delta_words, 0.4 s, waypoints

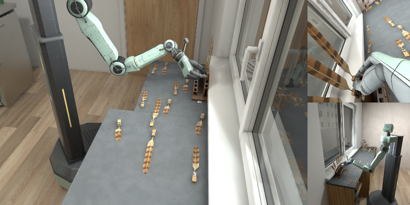R 299 747 1360, 93 37 -4, -19 38 -91, 4, tips 20 38 148, 22 68 150, 8 54 76, -14 52 67. Base. Camera 1643, 0 57 82, 100 -1 0

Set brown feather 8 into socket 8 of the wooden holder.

R right 3 down 14 away 5 tipnear 2 tipleft 2 close 3t500514496i502487496m500500500r500500500 B500500500
